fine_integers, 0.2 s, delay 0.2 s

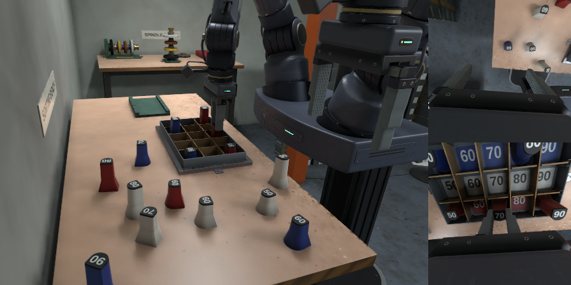R 339 -46 59, 0 0 -100, -1 -100 0, 23. L 341 400 228, 0 0 -100, 0 -100 0, 110. Base. Camera 644 700 364, -34 -85 -41, -93 35 5
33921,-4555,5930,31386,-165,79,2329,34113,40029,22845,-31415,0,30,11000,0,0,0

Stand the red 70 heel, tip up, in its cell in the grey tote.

33990,-4492,5584,31375,-17,57,3834,34091,40044,22844,-31409,-1,23,11000,0,-1,-1
